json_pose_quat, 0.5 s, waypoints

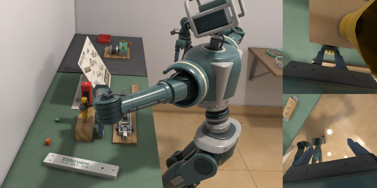R 321 -368 205, 1 0 -100, 0 -100 0, 110. L 378 302 29, 0 0 -100, 53 -85 0, 33. Base. Camera -324 1182 862, 44 -76 -49, -84 -53 8
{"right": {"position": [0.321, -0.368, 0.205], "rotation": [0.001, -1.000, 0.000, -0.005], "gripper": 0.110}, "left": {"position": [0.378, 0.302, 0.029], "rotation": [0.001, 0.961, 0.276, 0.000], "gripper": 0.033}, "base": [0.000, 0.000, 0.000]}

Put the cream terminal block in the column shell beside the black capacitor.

{"left": {"position": [0.370, 0.286, 0.069], "rotation": [0.001, 0.922, 0.387, 0.000], "gripper": 0.024}}
